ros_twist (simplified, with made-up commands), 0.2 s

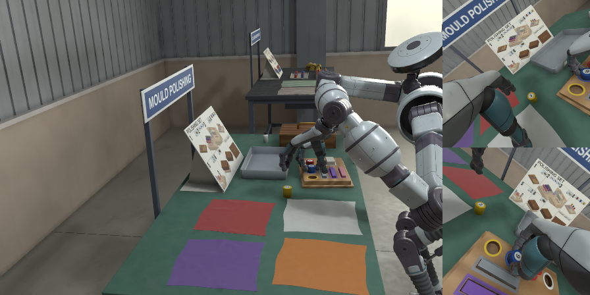R 525 361 54, 0 -1 -100, 95 32 0, 27, tips 21 34 153, 30 81 155, 6 80 154. L 490 610 147, 0 0 -100, -100 0 0, 119, tips 21 14 152, 30 -130 154, 6 -130 154. Base. Camera 111 2077 733, 41 -85 -31, -91 -42 -6

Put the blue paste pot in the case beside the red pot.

right_twist: {linear: {x: -0.001, y: 0.000, z: 0.011}, angular: {x: 0.00, y: 0.00, z: 0.00}}
right_gripper: {position: 0.012}
right_thumb: {thumb_x: 0.000, thumb_y: 0.000, thumb_z: 0.000}
right_index: {index_x: 0.000, index_y: 0.000, index_z: 0.000}
right_middle: {middle_x: 0.000, middle_y: 0.000, middle_z: 0.000}
left_twist: {linear: {x: 0.000, y: 0.000, z: 0.000}, angular: {x: 0.00, y: 0.00, z: 0.00}}
left_gripper: {position: 0.119}
left_thumb: {thumb_x: 0.000, thumb_y: 0.000, thumb_z: 0.000}
left_index: {index_x: 0.000, index_y: 0.000, index_z: 0.000}
left_middle: {middle_x: 0.000, middle_y: 0.000, middle_z: 0.000}
cmd_vel: {linear: {x: 0.000, y: 0.000}, angular: {z: 0.00}}
